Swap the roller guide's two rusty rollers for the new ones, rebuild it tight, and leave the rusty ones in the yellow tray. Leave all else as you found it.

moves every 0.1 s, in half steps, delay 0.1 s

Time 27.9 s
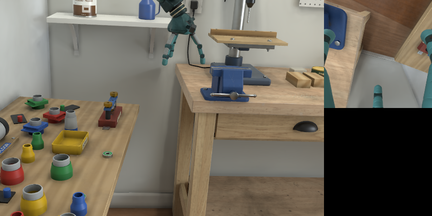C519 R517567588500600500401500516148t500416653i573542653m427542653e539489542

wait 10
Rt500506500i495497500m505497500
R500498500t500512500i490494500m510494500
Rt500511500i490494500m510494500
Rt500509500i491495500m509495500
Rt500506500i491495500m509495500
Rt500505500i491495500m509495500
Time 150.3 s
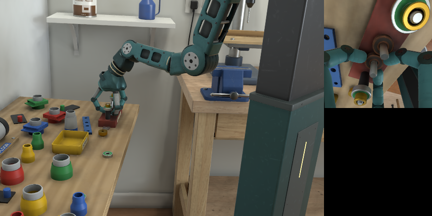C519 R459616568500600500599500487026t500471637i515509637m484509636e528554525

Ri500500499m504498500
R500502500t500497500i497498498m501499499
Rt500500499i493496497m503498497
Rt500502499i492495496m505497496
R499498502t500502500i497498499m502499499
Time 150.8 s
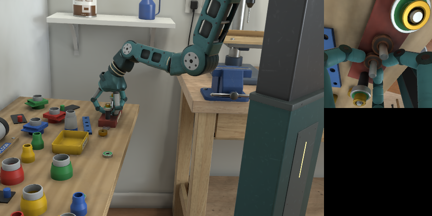C519 R460617568500600500599500487024t500469636i513507636m487508635e528554525

R499488502t500502500i498498499m502499499
R498476499t500503499i497498498m502498498
R498460499i496497497m503497497
R498444499t500503498i497497497
R500432500t500504498i496496497m504497498
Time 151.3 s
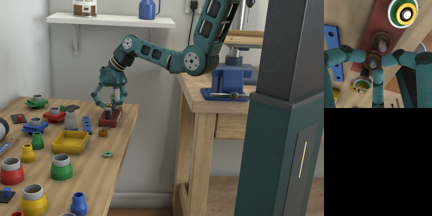C519 R460609568500600500599500487023t500470637i512507636m487507635e529554525

R498430496500496500500i495496496m504496497
R488444476500476500500t500503498i497497498m502497498
R476462451498454499500i497496497m503497497
R465480425498430499500i498497498m502497498
R457492407500414500500t500503499i498497499m502497499
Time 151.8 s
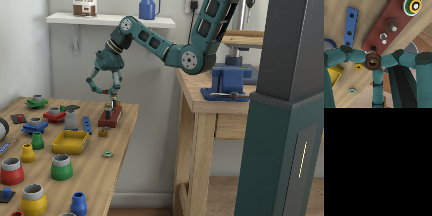C519 R455596559500600500598500518022t500470636i512507635m487507635e525553525

R454498400500408500500t500504499i497496498m503496498
R455500398498408499500t500504498i496495497m504496497
R452500399497406500500t500505497i495495496m505495496
R453502401497408500500i495495496m504495496
R458504408498410499500i496495496m504495496
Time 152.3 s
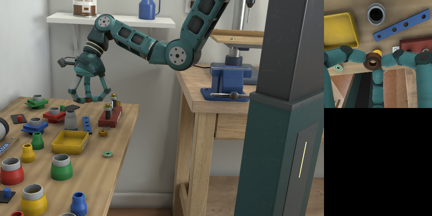C519 R443596532500600501551499586022t500471636i512507636m487507635e512549524

R463506419498416499500t500505498i496495496m504495496
R472514440497432500500i496495497m504495497
R483520463497450500500i496495497m504495497
R495514484500472500500i496495498m504495497
Rt500503498i499496499m501496498
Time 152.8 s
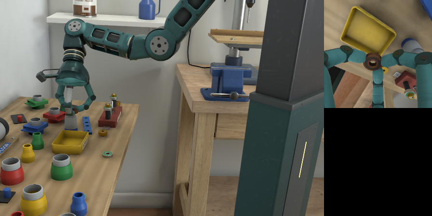C519 R436599518500600500497500600022t500471636i512507636m487507635e500542521

Ri499496499m501496499
Ri499496498m501496498
R500502500502500501500i499496498m501496498
R500516500516498502500t500504499i499496498m501496498
R504532498530494502500i499496498m501496498
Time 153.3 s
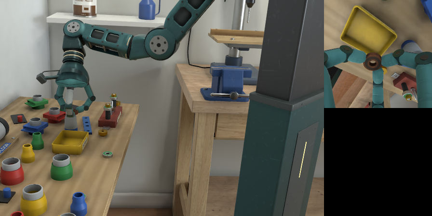C519 R436600518500600502497498600022t500471636i512507636m487507635e500543521

R506544495545492503500i499496498m501496498
R506548495548492502500i499496498m501496498
R504542498532494504500t500504498i498495498m502495498
R502534501t500505498i497495498m502495498
R500532503t500504498i498495498m501495498
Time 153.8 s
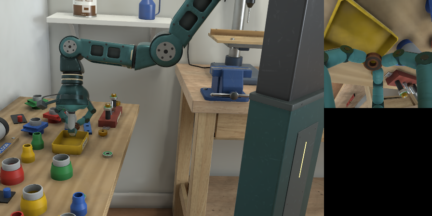C519 R437612519497594534491466593022t500471636i512507636m487507635e503545513

R499534502i499496498m501496498
R500526500i499496498m501496498
R500516497500500500500t500503499i499497499m501497499
R500508497t500501500i499499500m500499500
Rt500499501i501500500m499500500
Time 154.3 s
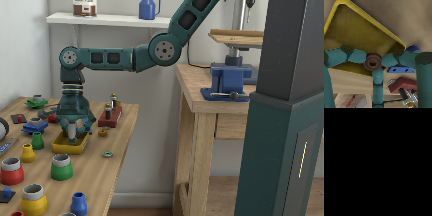C519 R437618519497594534491466594023t500471636i513507636m487508635e502545513

Rm499501500
Rt500499503i502501500m498501500
Rt500498505i502501500m498501500
Rt500498505i503502500m497501500
Rt500498501i507504500m493504501
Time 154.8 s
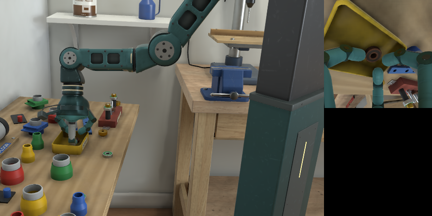C519 R437618519497594534491466594029t500468642i515509636m484509635e502545513

Rt500498499i510506500m491505501
Rt500499497m492505501
Rt500501496
Rt500503496
R500490500t500504497
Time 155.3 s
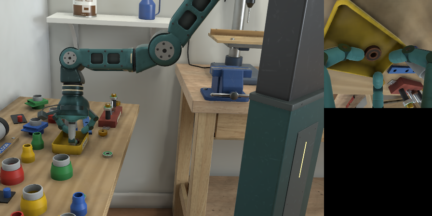C519 R437618519497594534491466594043t500468638i525514636m475514637e502545513

R500478500t500503499
R500462500
R502448501494500498500
R499430504462500495500
R499422509433500493500
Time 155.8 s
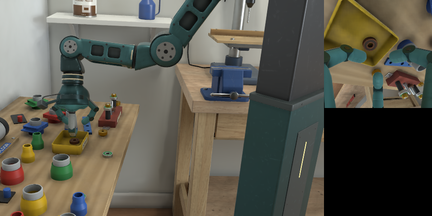C519 R437606518498597523491476597042t500471636i525514637m475515637e503545515

R497444510446500496500
R503476502t500503500i498499500m502499500
R524482480497500500500t500502499i497498498m503498498
R548474461501498506500t500502500i498499500m502499500
R576480446500496510500t500502499i497498499m503498499
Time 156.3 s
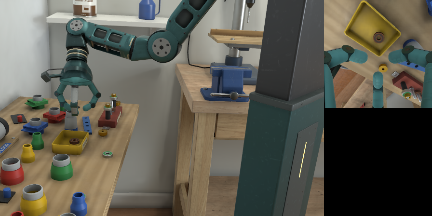C519 R442596515498600500490499599037t500473636i523513636m477513636e506546519

R592490438499494512500t500500501i500500501m500500501
R592500438498494506500
R580506444
R555518458500498490500
R532526474502498484500
